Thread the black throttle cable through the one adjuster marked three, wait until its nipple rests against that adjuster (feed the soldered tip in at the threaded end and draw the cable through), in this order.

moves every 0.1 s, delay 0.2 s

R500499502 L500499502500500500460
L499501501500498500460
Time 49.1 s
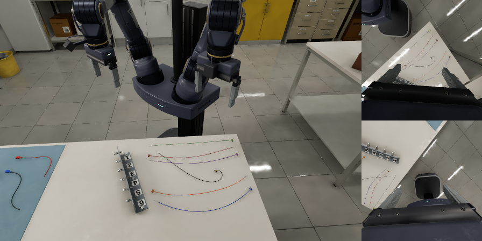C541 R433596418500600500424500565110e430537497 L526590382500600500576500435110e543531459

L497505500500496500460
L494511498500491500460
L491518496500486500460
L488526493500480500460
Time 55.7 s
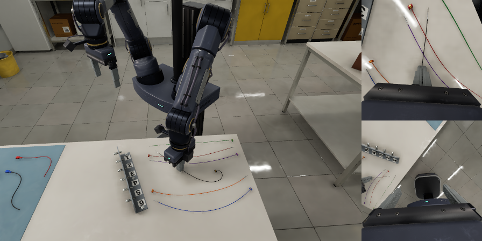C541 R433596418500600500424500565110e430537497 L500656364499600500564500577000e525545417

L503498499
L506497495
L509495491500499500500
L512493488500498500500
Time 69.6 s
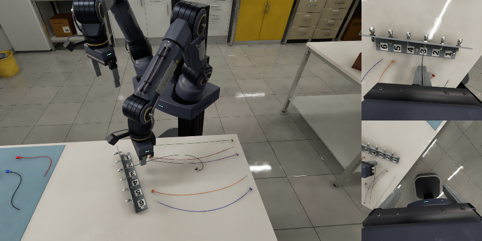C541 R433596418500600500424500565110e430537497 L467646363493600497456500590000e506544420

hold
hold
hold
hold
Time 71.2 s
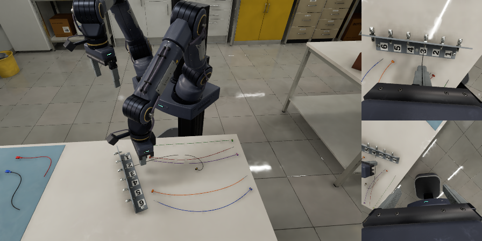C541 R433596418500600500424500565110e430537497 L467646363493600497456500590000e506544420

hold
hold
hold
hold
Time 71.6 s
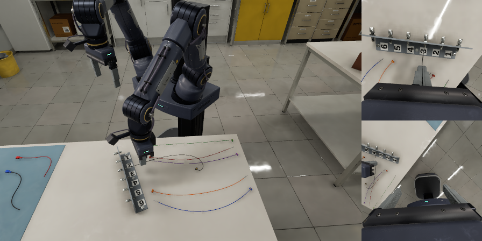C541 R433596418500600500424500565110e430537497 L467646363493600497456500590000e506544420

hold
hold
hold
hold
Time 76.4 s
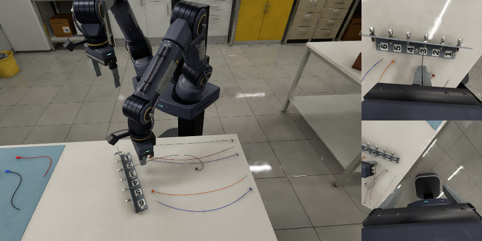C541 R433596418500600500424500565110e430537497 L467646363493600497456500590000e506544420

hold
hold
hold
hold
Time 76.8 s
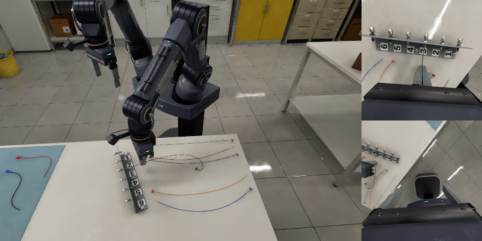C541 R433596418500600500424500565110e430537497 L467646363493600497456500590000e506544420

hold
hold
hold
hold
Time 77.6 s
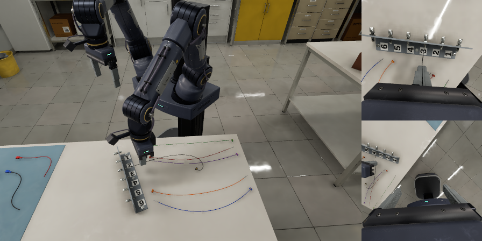C541 R433596418500600500424500565110e430537497 L467646363493600497456500590000e506544420

hold
hold
hold
hold
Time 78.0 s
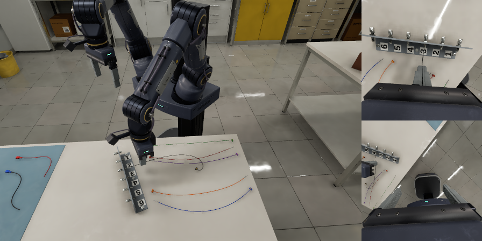C541 R433596418500600500424500565110e430537497 L467646363493600497456500590000e506544420

hold
hold
hold
hold
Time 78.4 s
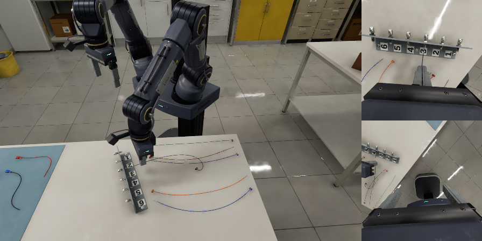C541 R433596418500600500424500565110e430537497 L467646363493600497456500590000e506544420

hold
hold
hold
hold
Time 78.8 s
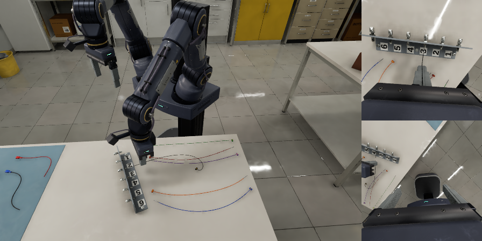C541 R433596418500600500424500565110e430537497 L467646363493600497456500590000e506544420

L498499500
L495499499500500499500
L491498498500500498500
L489498497500501498500
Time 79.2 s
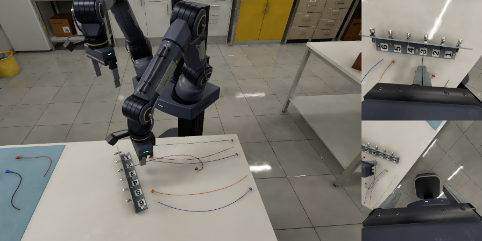C541 R433596418500600500424500565110e430537497 L467646362493600497456500590000e506544419

L489499497501501498500
L489499497
L489499497500501499500
L489498497500501498500
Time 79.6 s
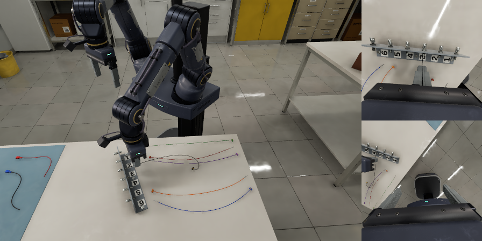C541 R433596418500600500424500565110e430537497 L462646361496600498457500590000e502546418

L491499498
L494499498501501499500
L497499500
L499499501500500500500
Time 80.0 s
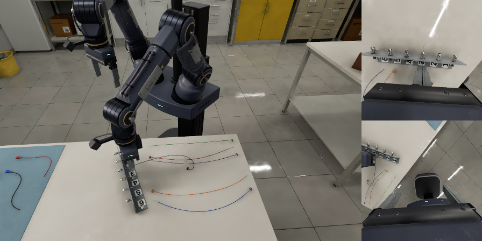C541 R433596418500600500424500565110e430537497 L458646359498600499458501591000e498548416

hold
L500499501
hold
L500499501500500500516
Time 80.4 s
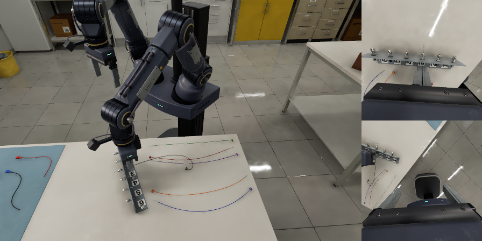C541 R433596418500600500424500565110e430537497 L457646359499600499458500591000e497549416

hold
hold
hold
hold
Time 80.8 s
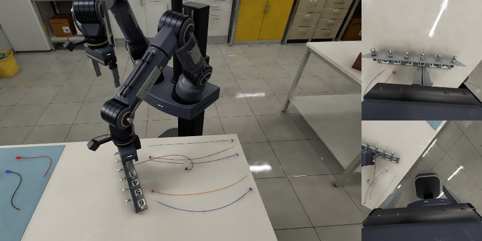C541 R433596418500600500424500565110e430537497 L457646359498600499458500591000e497549416

hold
hold
hold
hold
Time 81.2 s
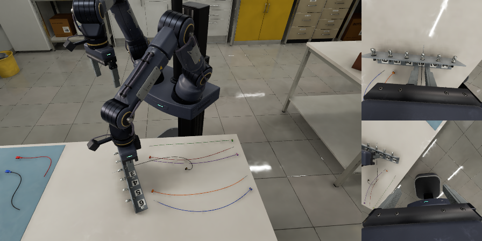C541 R433596418500600500424500565110e430537497 L457646359498600499458500591016e497549416

R496499508500503500500 L500495501
R490499516500506500500 L500490501
R482499528500511500500 L498484501e504497501
R475500537500516500500 L495482500e502499501
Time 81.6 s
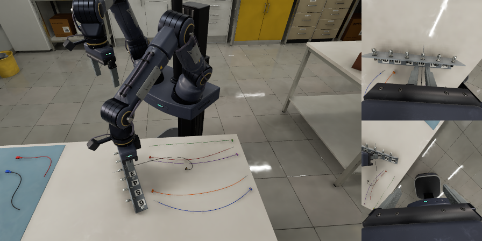C541 R431596420500600500426500568110e430536498 L457644358498600499458500591016e497549416

R471499542500518500500 L487487496e493505498
R469499544500519500500 L480494492500501499500e484512493
R470499544500519500500 L476499491e481515491
R470500545500519500500 L477501491
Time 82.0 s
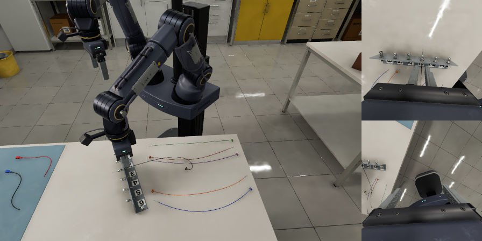C541 R420596436500600500444500583110e426532512 L453639357499600499458500591016e497549416

R472499542500518500500 L484505494500500499500
R473499540501517500500 L491510497
R480499530501512500500 L496514499
R488499519500508500500 L499514500
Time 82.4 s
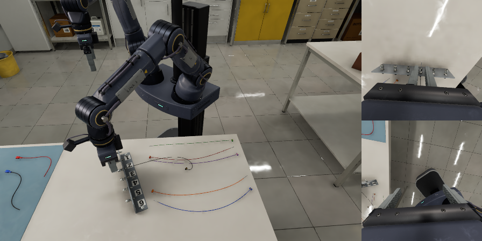C541 R407596454501600499470501596110e422529530 L445640353501600500459500591016e490555413

R495500510 L501512500
L501508500
hold
hold
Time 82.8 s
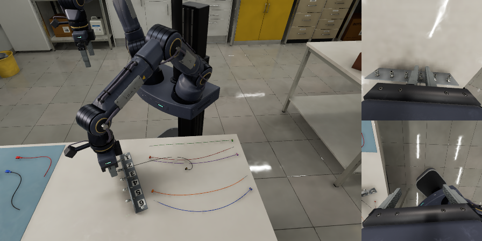C541 R402596462501600500480501598110e421529537 L444646353500600500459501591016e488558411

hold
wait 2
R501498501
hold
hold
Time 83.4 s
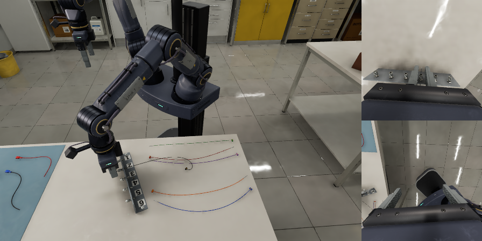C541 R402596461501600500480500598110e421529537 L444647353500600500459501591016e488558411

hold
L500499501500500500484
hold
hold
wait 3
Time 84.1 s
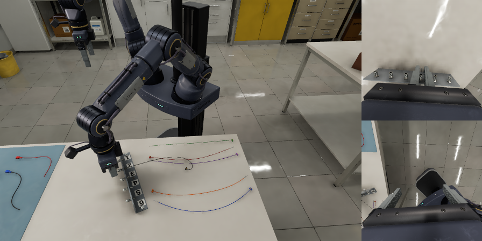C541 R402596461501600500480500598110e421529537 L444647353500600500459501591003e488558411

L498499500500501500500
L494498499500502500500
L487497497500503501500
L479494494500505501500
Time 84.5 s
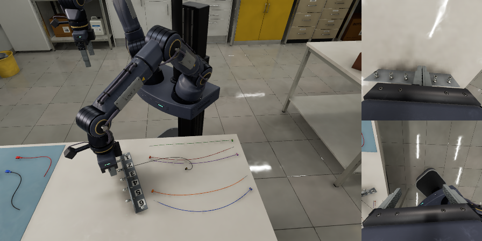C541 R402596461501600500480500598110e421529537 L443647352501600500460500592001e487558411

L472493492499506500500
L467491492497506499500
L466491492493506498500
L467491493489506497500
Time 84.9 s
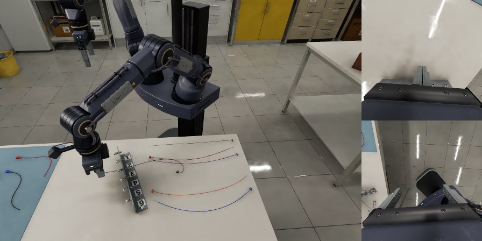C541 R402596461501600500480500598110e421529537 L433645349500600499467501594001e482564409

L470493494486505496500
L472494494483504496500
L472495495481504496500
L471496496480504496500
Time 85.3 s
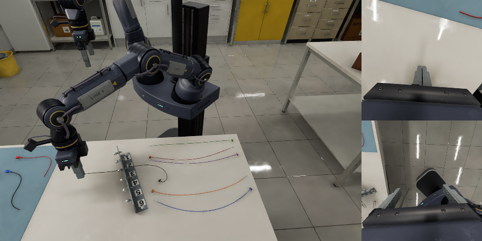C541 R402596461501600500480500598110e421529537 L419641346505598482475519595001e471571412

L471498495480504498500
R501500501 L470498496480506500500
L471498497480507502500
L475498498480508504500
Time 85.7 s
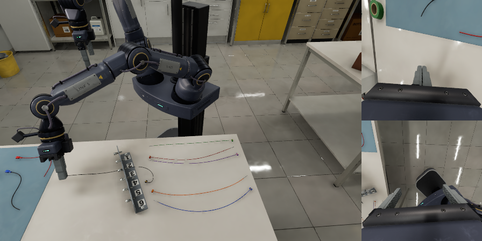C541 R402596462501600500480500598110e421529537 L406640343507588453483547586001e460574421

L479498497481509505500
L481499498482510505500
L482500497483510505500e481508530
L480500497484509506500e473521538
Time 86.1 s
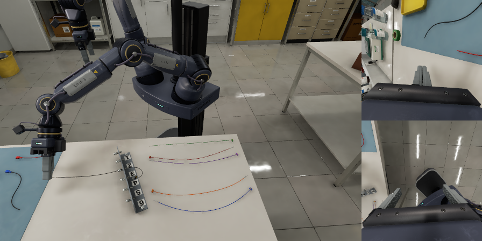C541 R402596462501600500480500598110e421529538 L394640342495571429490570571001e454573431

L479498497485508506500e474528534
L481496497488507504500e482527522
L485498497492505503500e488524512
L488499497495503502500e493519504
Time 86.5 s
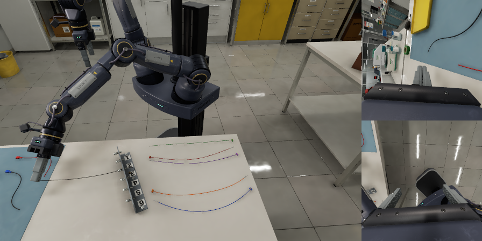C541 R402596462501600500480500598110e421529537 L385640340481552417492584554001e444580445

L491499499e496513499
L495499499e498509498
L498499500
hold
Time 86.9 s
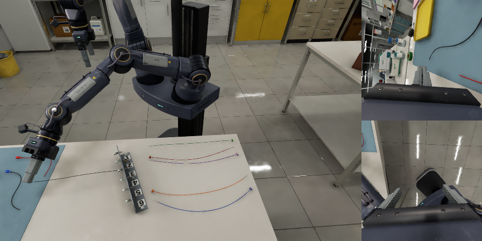C541 R402596462501600500480500598110e421529537 L380639339476546415492587549001e441588448

hold
hold
hold
hold
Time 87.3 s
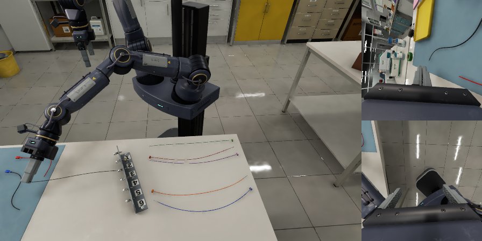C541 R402596462501600500480500598110e421529538 L380639339477546415493587549001e440589448

hold
L501499500
L502499499
hold
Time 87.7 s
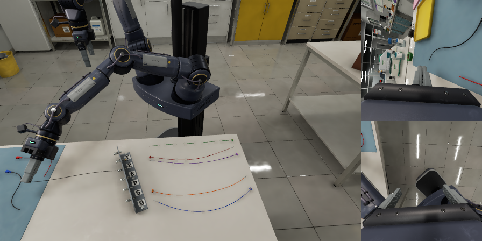C541 R402596462501600500480500598110e421529538 L380639339476546415493587549001e440589448

hold
hold
hold
hold
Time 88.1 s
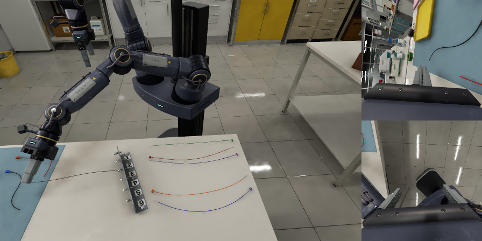C541 R402596462501600500480500598110e421529537 L380639339476546415493587549001e440589448

hold
hold
hold
hold
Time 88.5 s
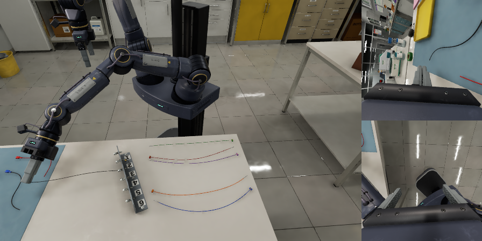C541 R402596462501600500480500598110e421529537 L380639339476546415493587549001e440589448

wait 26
L500499500
L499499500
L498500500
L496500499e498509497
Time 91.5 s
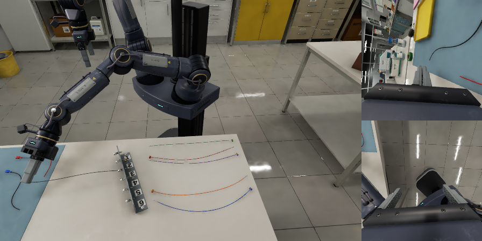C541 R402596462501600500480500598110e421529537 L380639338476546415492587549001e440589447

L496500499e498510498
L496499499e499508497
L496499499e499508496
L495499499
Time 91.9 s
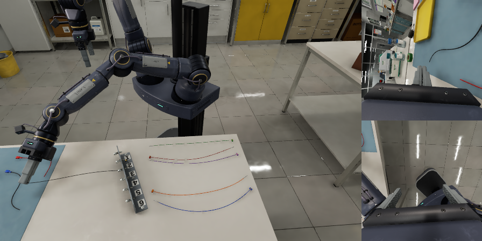C541 R402596462501600500480500598110e421529537 L378640338477546415492587549001e440592447

L496500500
L496499500
L495499499
L495499499
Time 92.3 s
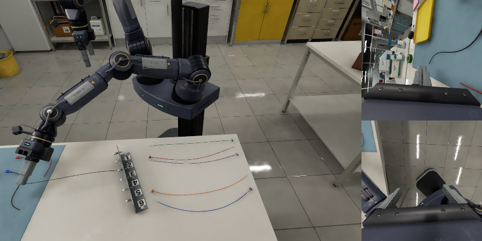C541 R402596462501600500480500598110e421529537 L376640337477546415492587549001e440594445

L501499500
hold
hold
L501499501
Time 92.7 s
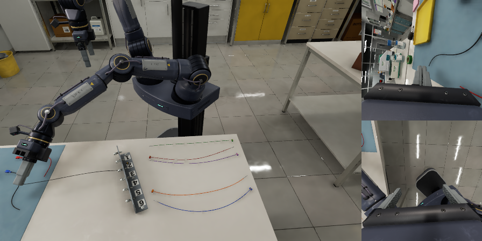C541 R402596462501600500480500598110e421529537 L375640337477546415493587549001e440595444

hold
hold
hold
hold
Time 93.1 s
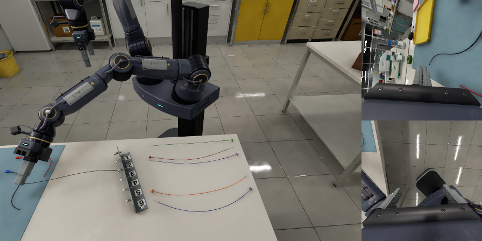C541 R402596462501600500480500598110e421529537 L375640337477546415493587549001e440595445

hold
hold
hold
hold
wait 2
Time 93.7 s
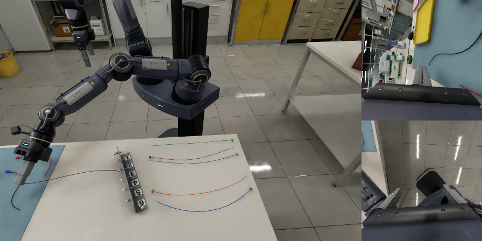C541 R402596462501600500480500598110e421529537 L375640337477546415492587549001e440595445

hold
hold
hold
hold
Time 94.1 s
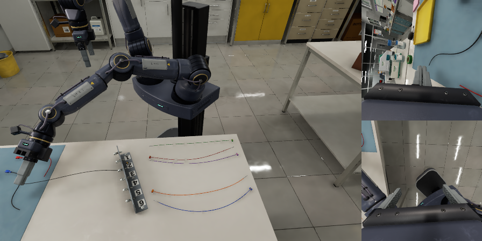C541 R402596462501600500480500598110e421529537 L375640337477546415492587549001e440595445

hold
hold
hold
hold
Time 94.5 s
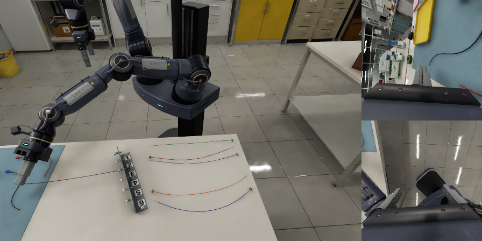C541 R402596462501600500480500598110e421529537 L375640337477546415492587549001e440595445

L499498500
hold
L498499500
hold
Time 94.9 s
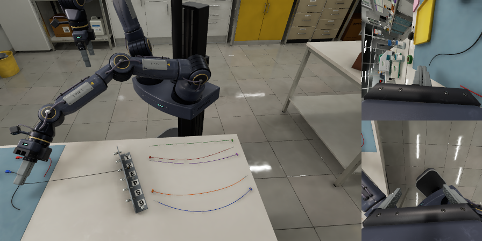C541 R402596462501600500480500598110e421529537 L375639337477546415492587549001e440595444

L497499500499500500500
L497498500
L498499500
L499499500
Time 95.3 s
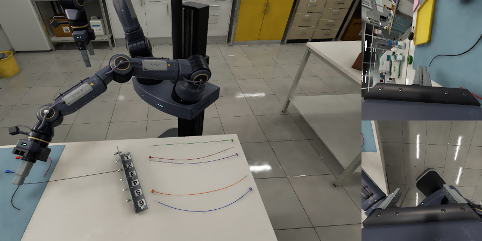C541 R402596462501600500480500598110e421529537 L374639337477546414493587549001e440596444

L499499500
L499499500
L499499500
L499499500
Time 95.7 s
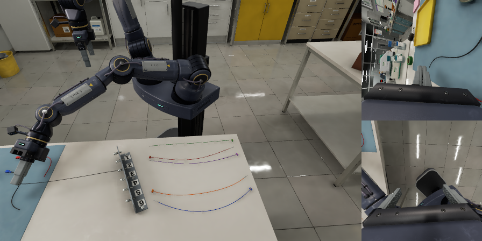C541 R402596462501600500480500598110e421529537 L373639337477546414493587549001e440597443

hold
L500500500
L499499500
hold
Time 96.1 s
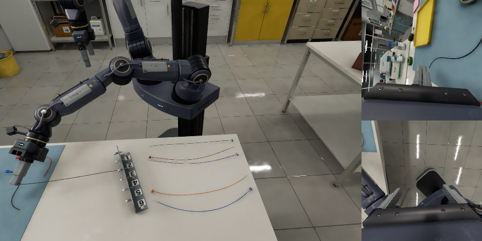C541 R402596462501600500480500598110e421529537 L372639337477546414493587549001e440598442

hold
hold
hold
hold
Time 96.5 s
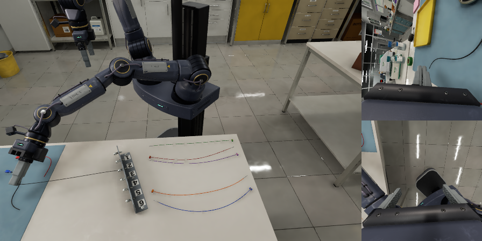C541 R402596462501600500480500598110e421529537 L372639337477546414493587549001e440598441

hold
hold
hold
hold
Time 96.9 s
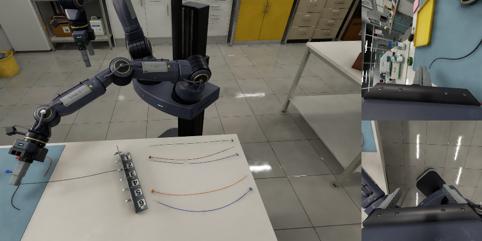C541 R402596462501600500480500598110e421529537 L372639337477546414493587549000e440598441

hold
hold
hold
hold
hold
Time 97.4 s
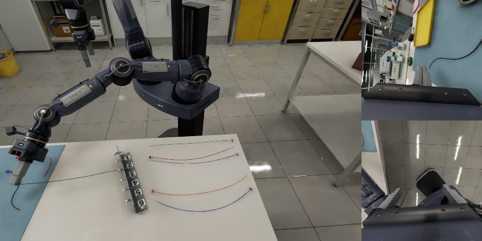C541 R402596462501600500480500598110e421529537 L372639337477546414493587549000e440598441

hold
hold
hold
hold
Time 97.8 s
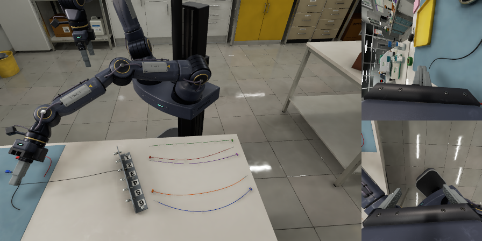C541 R402596462501600500480500598110e421529537 L372639337477546414493587549000e440598441

hold
hold
hold
hold
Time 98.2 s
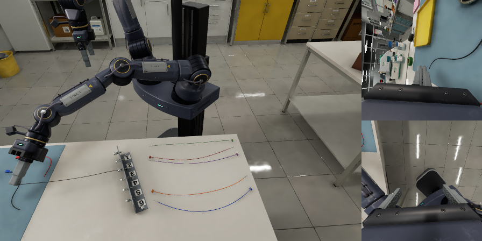C541 R402596462501600500480500598110e421529537 L372639337477546414493587549000e440598441

hold
hold
hold
hold
